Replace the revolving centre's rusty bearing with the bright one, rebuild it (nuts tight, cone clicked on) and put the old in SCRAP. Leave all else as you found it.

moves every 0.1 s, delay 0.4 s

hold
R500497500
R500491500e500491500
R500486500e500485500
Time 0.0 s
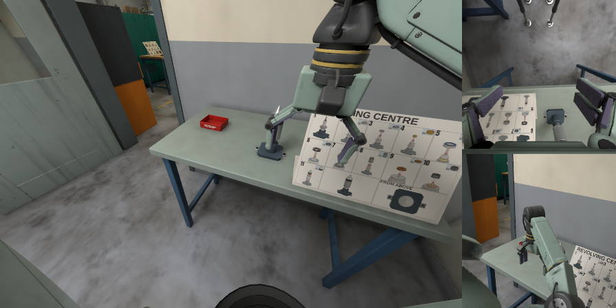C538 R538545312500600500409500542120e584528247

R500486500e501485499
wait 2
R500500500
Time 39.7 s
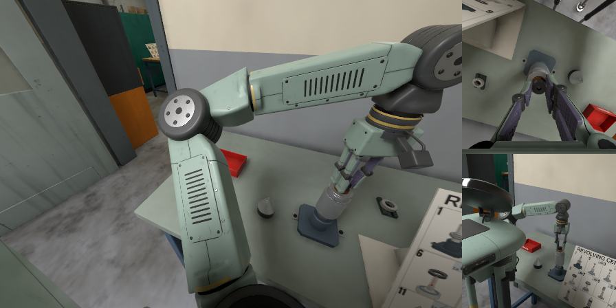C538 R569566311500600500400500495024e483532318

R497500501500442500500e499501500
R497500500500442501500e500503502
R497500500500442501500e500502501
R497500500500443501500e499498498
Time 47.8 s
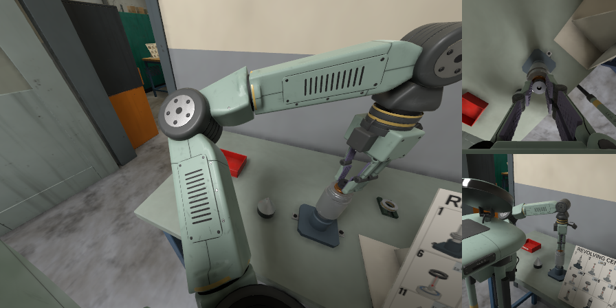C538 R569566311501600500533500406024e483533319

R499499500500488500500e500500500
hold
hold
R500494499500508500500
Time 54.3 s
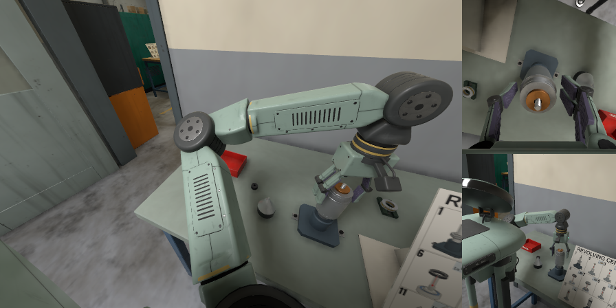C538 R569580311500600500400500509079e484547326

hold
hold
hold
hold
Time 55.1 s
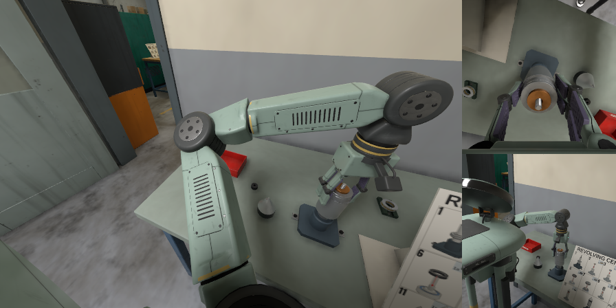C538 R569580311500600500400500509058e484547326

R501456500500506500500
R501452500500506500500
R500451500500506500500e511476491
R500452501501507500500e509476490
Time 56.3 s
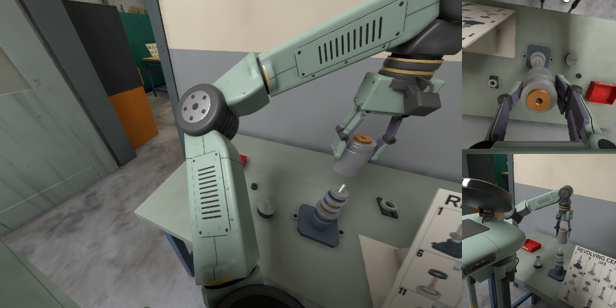C538 R570549319500600499404500528058e491531320

R504542533501506500500
R504546526500506499500
R503550519500507499500e493526510
R502551513500506500500e489515504
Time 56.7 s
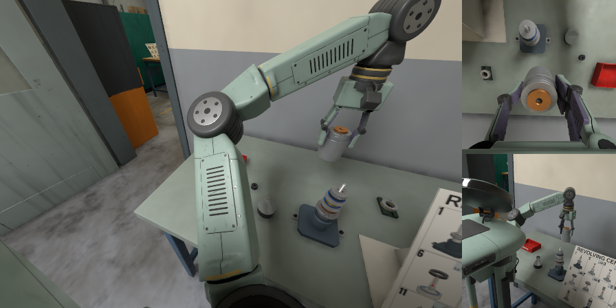C538 R573557341500600499407500537058e494535323

R501554508501506500500e488514503
R500551504501506500500e490520505
R500545501500507500500e493524506
R500535500500506500500e494519504
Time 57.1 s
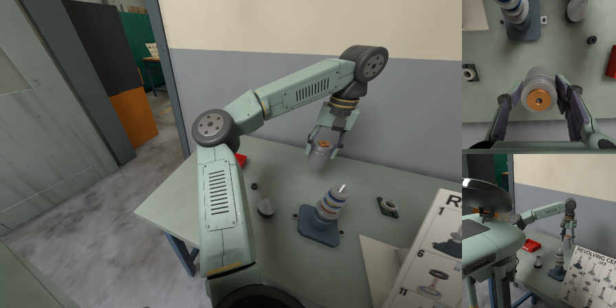C538 R574574350500600499411500545058e494546328

R500524499e495512502
R500515499500501500500e497507501
Re499504501
R500501500
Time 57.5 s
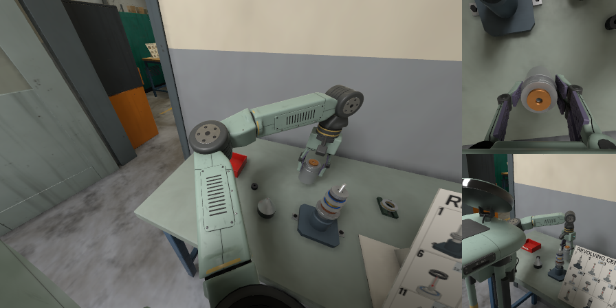C538 R575598353499600500416500554058e490554330

hold
hold
R500501499500500500510
hold
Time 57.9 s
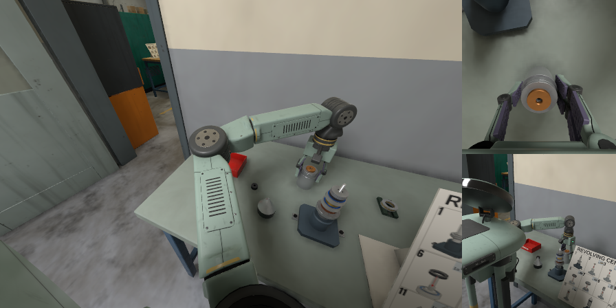C538 R575604353500600500417500555058e489558331

hold
hold
hold
hold
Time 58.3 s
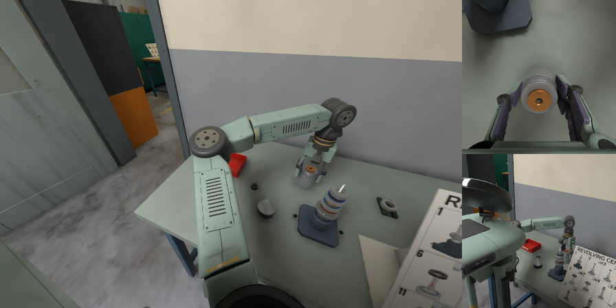C538 R575604353500600500417500555059e488558331

R500484500500506500500
R500467499500511500500
R500452496500514500500
R499447492500514500500
R498445486500514500500
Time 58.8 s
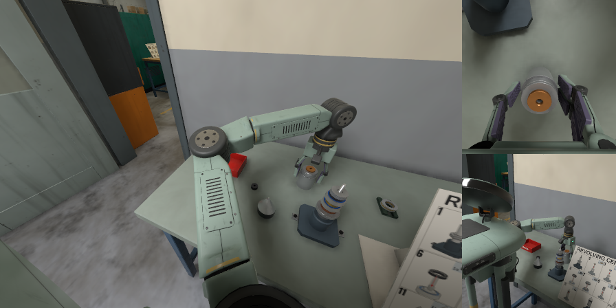C538 R575604353500600500417500556068e488558331

R497447480500514500500
R496450472500514500500
R496455464500514501500
R495466457499513501500
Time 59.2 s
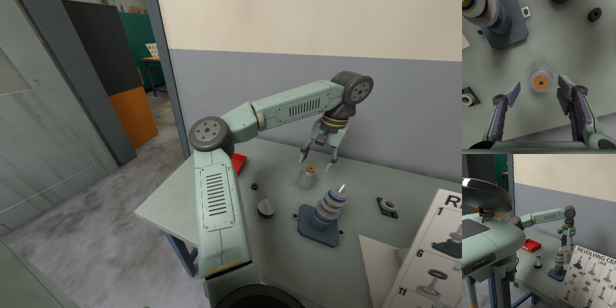C538 R574584350500600500429500571068e491551329

R494475450499514501500e496486492
R493485446499514500500e493490493
R493494447500514500500e494494495
R494506458499513501500
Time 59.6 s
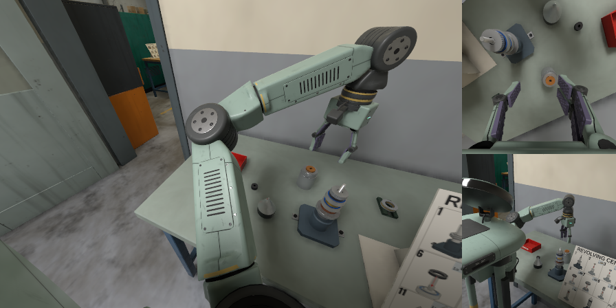C538 R573566340500600501443500582068e492542326

R496517471499514501500
R498528486499514500500
R500533496499513500500
R500529500499508500500
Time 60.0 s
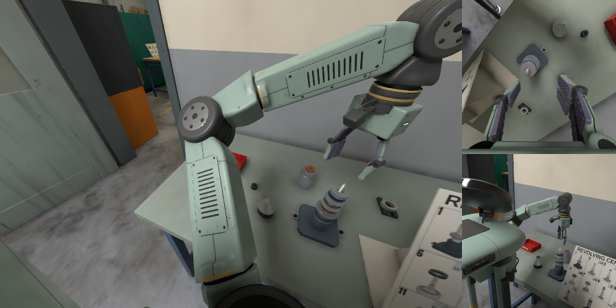C538 R571558319500600501461499592068e489537323

R500519500
R500509499
hold
R500500500
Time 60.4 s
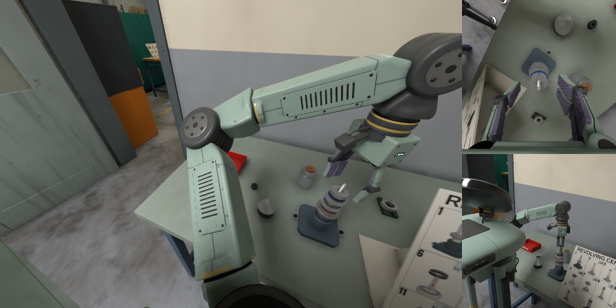C538 R570570311500600501481499598068e488544326

hold
R500500500500500500460
R500500500500500500460
R500500500500500500460
R500500500500500500461
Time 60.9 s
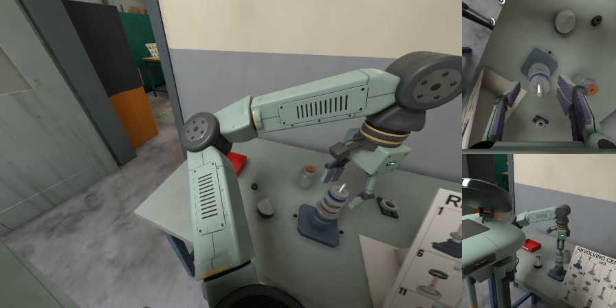C538 R569573311500600500482500598068e488547327

hold
hold
hold
hold
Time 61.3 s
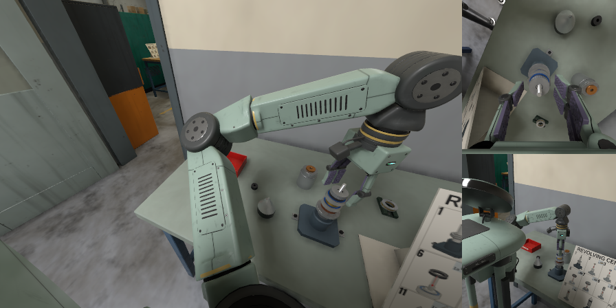C538 R569573311500600500482500598056e488547327

hold
hold
R500500500500496500500
R500500500500477500500e493485492
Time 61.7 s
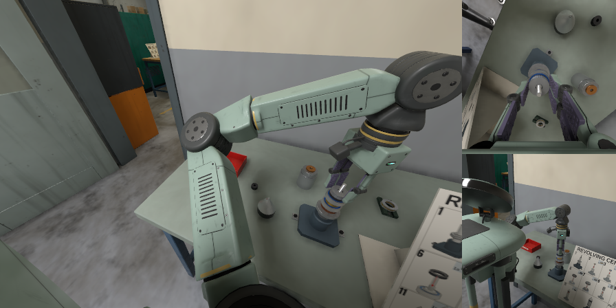C538 R569573311500600500482500598037e488547327

R500500500500456500500
R500500500500444500500
R500500500500441500500e490477485
R500500500500442500500e494486490
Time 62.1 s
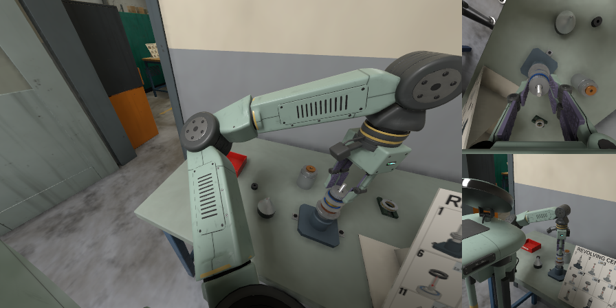C538 R569573311500600500480500598036e488547327

R500500500500443500500e497494496
R500500500500442500500e499499500
R500500500500441500500e499501501
R500500499500441500500e499499499
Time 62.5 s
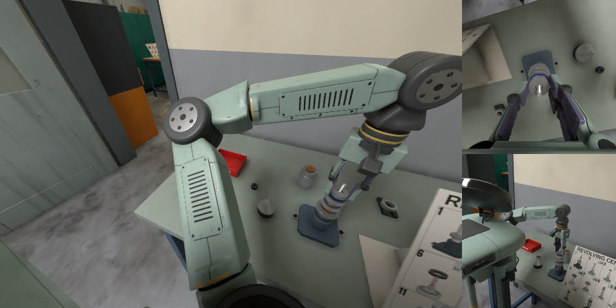C538 R569573311500600500415500553036e483537321

R500500499500441500500e498498498
R500500499500442500500e499499499
R500500499500443499500e500504502
R500500499500443499500e501505503
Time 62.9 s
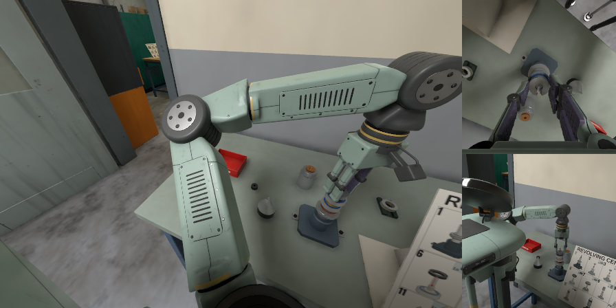C538 R569573311500600500404500474036e483536320

R500500499500442500500e499500500
R500500499500442500500e498497498
R500500499500441500500e499499499
R500500499500441500500e500500500
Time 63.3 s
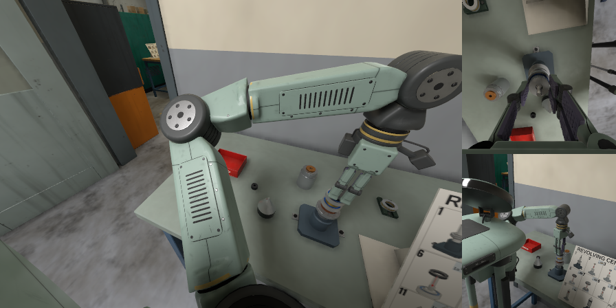C538 R569573311500600500454500411036e483535320

R500500499500441500500e501503502
R500500499500442500500e500501501
R500500499500443500500e500499499
R500500499500443500500e500500500
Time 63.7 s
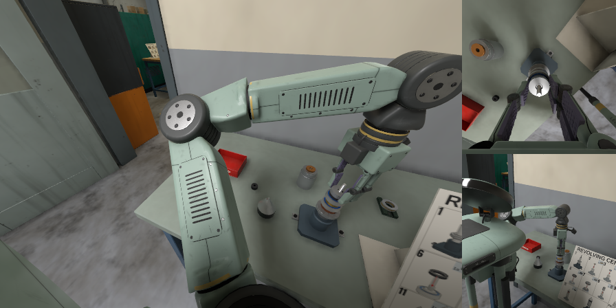C538 R569573311500600500525500403036e482535320

R500500499500442500500e500500500
R500500499500442500500e500498499
R500500499500442500500e499497498
R500500499500442500500e500499499
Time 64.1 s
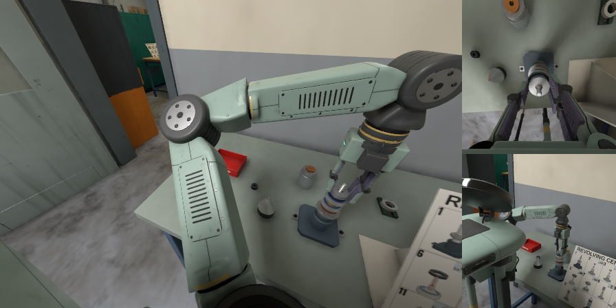C538 R569573311500600500588500453036e482535320

R500500499500447500500e497492494
R500500499500465500500
hold
hold
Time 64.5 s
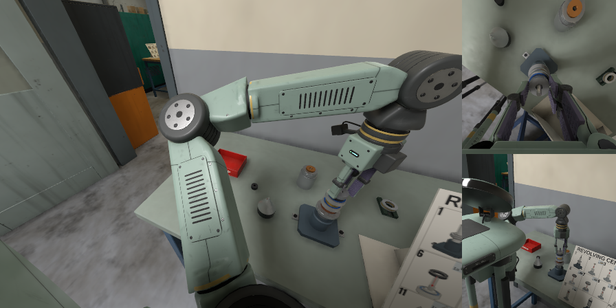C538 R569573311500600500590500543036e482535320

R500500499500500500500
hold
hold
R500500499500501500510
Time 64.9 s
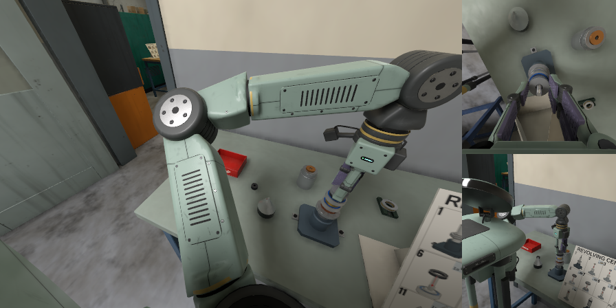C538 R569573311500600500565500576036e481532317

R500500499500505500509
R500500499500523500500e505515511
R500500500500542500500
R500500501500551500500
R500500500500554500500
